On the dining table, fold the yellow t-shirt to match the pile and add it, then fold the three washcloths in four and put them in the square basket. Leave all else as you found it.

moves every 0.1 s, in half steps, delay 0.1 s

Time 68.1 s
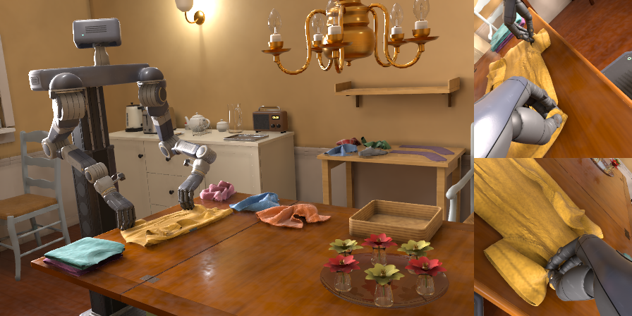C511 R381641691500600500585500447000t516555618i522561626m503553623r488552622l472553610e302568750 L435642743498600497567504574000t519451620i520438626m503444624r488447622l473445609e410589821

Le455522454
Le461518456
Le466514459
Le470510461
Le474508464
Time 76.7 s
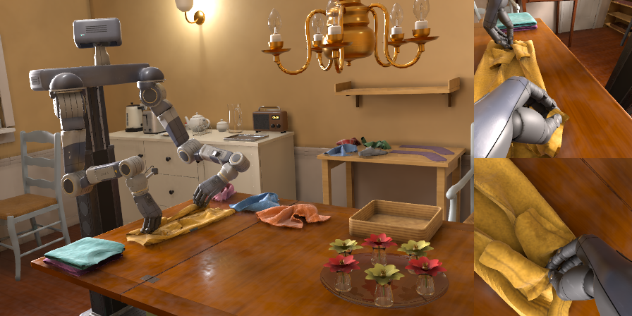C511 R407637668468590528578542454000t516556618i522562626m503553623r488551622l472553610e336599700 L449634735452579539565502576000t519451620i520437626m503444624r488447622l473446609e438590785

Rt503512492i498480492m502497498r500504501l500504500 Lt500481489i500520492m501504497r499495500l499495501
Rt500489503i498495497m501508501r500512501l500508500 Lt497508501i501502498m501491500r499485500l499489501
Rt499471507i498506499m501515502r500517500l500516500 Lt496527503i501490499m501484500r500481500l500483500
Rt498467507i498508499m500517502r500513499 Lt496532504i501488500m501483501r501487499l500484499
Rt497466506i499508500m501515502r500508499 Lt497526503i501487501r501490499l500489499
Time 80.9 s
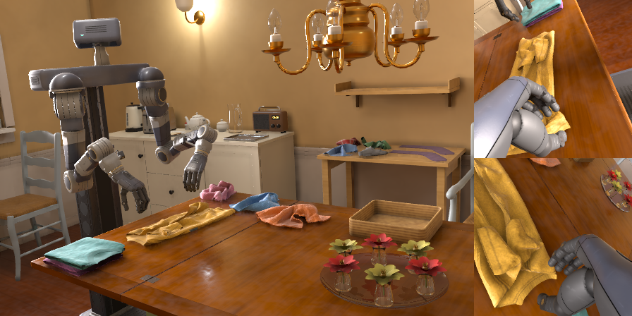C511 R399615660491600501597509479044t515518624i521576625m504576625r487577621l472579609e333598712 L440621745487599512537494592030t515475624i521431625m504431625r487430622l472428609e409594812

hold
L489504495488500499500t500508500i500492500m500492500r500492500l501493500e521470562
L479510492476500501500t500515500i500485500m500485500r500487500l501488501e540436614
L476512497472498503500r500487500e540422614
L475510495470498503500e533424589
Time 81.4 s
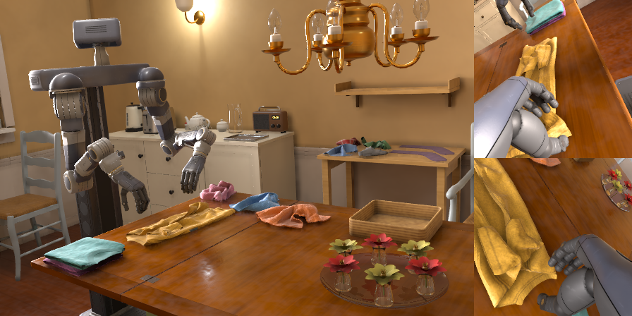C511 R399615660491600502597509479044t515518624i521576625m504576625r487577621l472579609e333598712 L438622743487599501538504593050t515485625i521420625m504420625r487421622l473418610e413587824

L473512493472498503500l500497499e527430568
L473512491472498503500e521440550
L475512491472498503500e516452539
L477512492472498503500l500499500e511464527
L475512493472498503500e508472519
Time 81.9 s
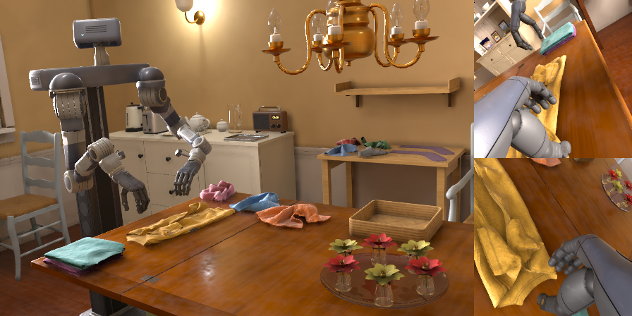C511 R399615660491600502597509479044t515518624i521576625m504576625r487577621l472579609e333598712 L431626740484596475536529589060t515490624i521416625m504416625r487416622l473414609e420570842

L477514492474498501500e507480513
L487520495484498500500e512490503
L498526496e519498494
L502530496e521502490
L502530498e513510487
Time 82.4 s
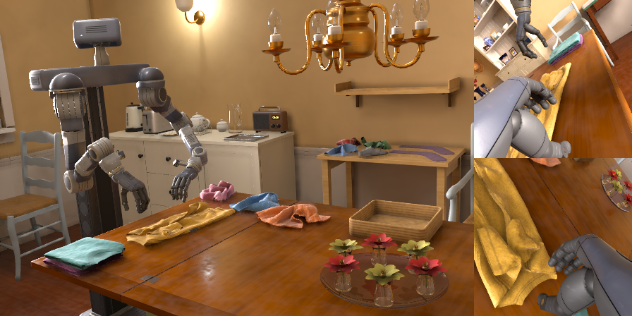C511 R399615660491600501597509479044t515518624i521576625m504576625r487577621l472579609e333598712 L428631737484591461534542584060t515491624i521416625m504416625r487416622l473413609e424565844

L502530498e501516488
L502528496
L509516491
L519502486
L524498483
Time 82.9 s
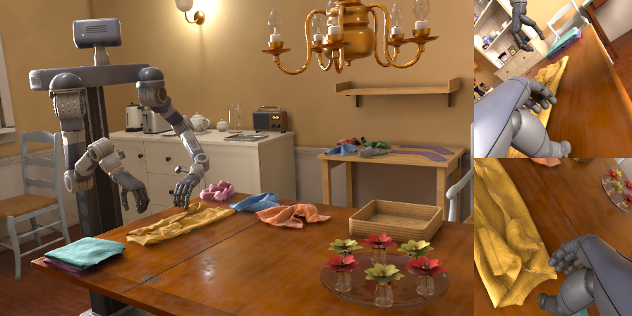C511 R399615660491600501597509479044t515518624i521576625m504576625r487577621l472579609e333598712 L430638736484591461534542584060t515490624i521416625m504416625r487416622l473413609e425569841

L524498481
L524498481
L524496483
L520492484
L517488486e521496490
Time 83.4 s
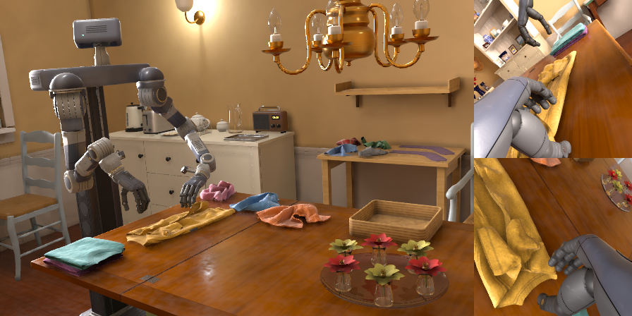C511 R399615660491600501597509479044t515518624i521576625m504576625r487577621l472579609e333598712 L438637731484591461534542584060t515490624i521416625m504416625r487416622l473413609e430571836

L517486486
L517486488
L515486488
L517486486
L520492484
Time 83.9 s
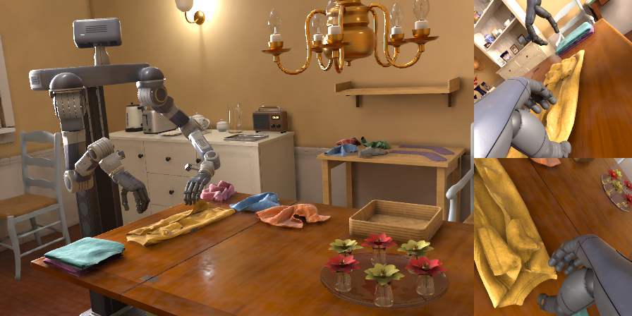C511 R399615660491600501597509479044t515518624i521576625m504576625r487577621l472579609e333598712 L443634727484591461534542584060t515490624i521416625m504416625r487416622l473413609e435570834

L524498481
L526500479
L524502481e522504480
L520504484
L518504484
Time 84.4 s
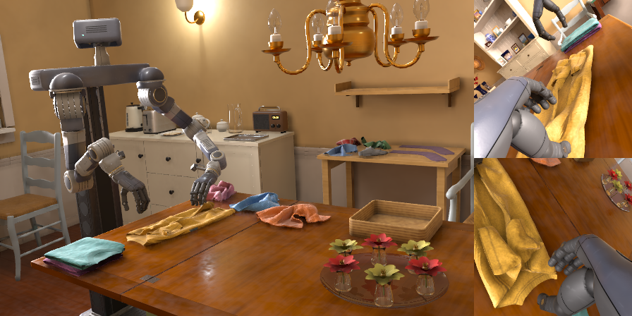C511 R399615660491600502597509479044t515518624i521576625m504576625r487577621l472579609e333598712 L450634722484591461534542584060t515490624i521416625m504416625r487416622l473413609e441571829

L516502484
L517500486
L511480489
L507456489
L503444492e525470507
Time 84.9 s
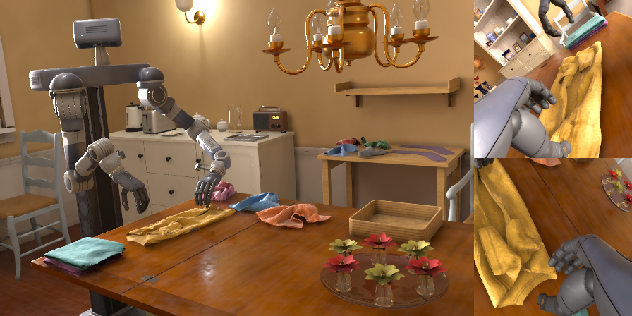C511 R399615660491600501597509479044t515518624i521576625m504576625r487577621l472579609e333598712 L454631718484591461534542584060t515490624i521416625m504416625r487416622l473413609e444572825

L497446490t500496500i500504500m500504500r500504500l500505500e529466505
L476462480508506495500t500495500i500505500m500505500r500505500e539464492
L452478469513514493500t500495500i500505500r500505500l500505500e553460472
L440484464515518490500t500496500i500505500m500505500r500505500l500504500
L438486466517518490500t500496500i500502500m500501500r500503500
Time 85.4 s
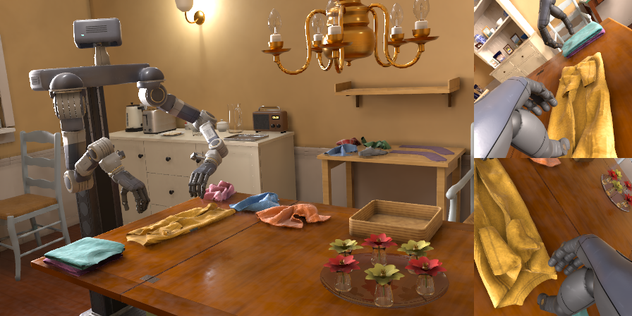C511 R399615660491600501597509479044t515518624i521576625m504576625r487577621l472579609e333598712 L448621713485594468541535584050t515486624i521421625m504420625r487421622l473419609e454562823

R496500500 L440486466517516490500t501482497i500510499m500505499
L440486466515516490500t500495500i500503500m500501500e562442419
L438486466515516490500t501483496i499510498m500507499
L442486468515516490500t500508501i500496501m500500501
L466492481
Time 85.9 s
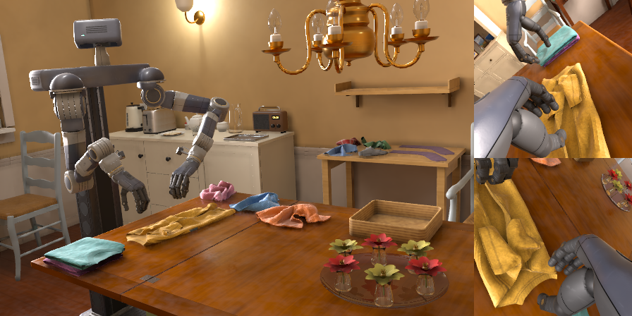C511 R398615660491600501597509479044t515518624i521576625m504576625r487577621l472579609e333598713 L432618704491599486557517580028t516471623i521430624m504426624r487423622l473421609e472547803

L487496495t499512502m500497501
L496498502500500500500i500498500
hold
hold
L500500500
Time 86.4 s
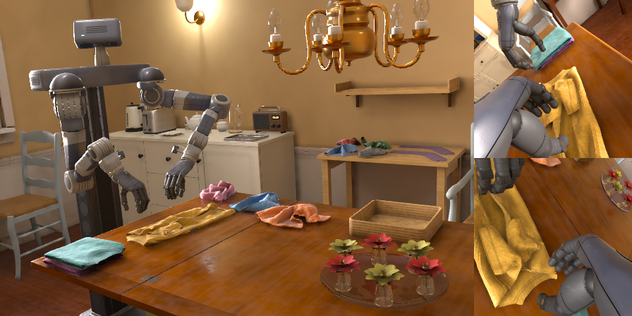C511 R398615660491600501597509479044t515518624i521576625m504576625r487577621l472579609e333598713 L429617702492599489560514579044t515482624i521424626m504424625r487423622l473421609e474543795

hold
R502500498500492498500t500504500i500499500m500499500r500498500l500498500 L492500499t500496500i500502500m500501500r500502500l500502500
R508502495502480498500t501509499i500496500m500498500 L479502494502502498500t501491499i500505499m500503499
R509506493502474498500t500504500i500499500m500499500 L471502489504504498500t500496500i500502500m500501500
R511506491502472496500t500498500i500499500m500499500 L468502485504504498500t500502500m500501500e507480453
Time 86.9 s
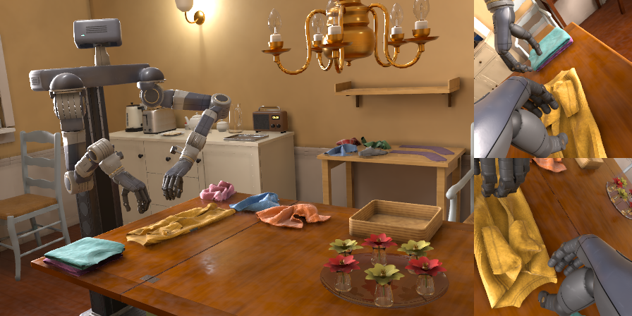C511 R400615659492600501599508489037t515523624i521574625m504575625r487575621l472577609e334598710 L427618701492599490561513578036t515477624i521427625m504426625r487424622l473423609e475542793

R511506491502470496500i500501500 L468502487504504496500e505480451
R511506493500470496500 L469502489504504496500i500499500e503482455
R512506495500472496500 L469502489504504498500t500501500e502486458
R511504493502472498500 L471502489504504498500
R511504491502470498500 L471502489504504498500
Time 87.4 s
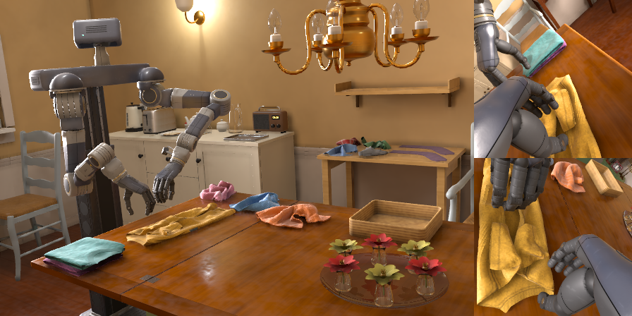C511 R404617657495600500599505516040t515519624i521574625m504575625r487575621l472577609e336599702 L419618697495600494564508576040t515481624i521426625m504426625r487425622l473423609e476537780

R511506493500470496500 L468502487502504498500
R512506495500472496500 L469502489502504496500
R511504493502472496500 L469502489504504496500
R513504493502472496500 L469502489504504498500
R513506493502470498500 L469502489504504498500
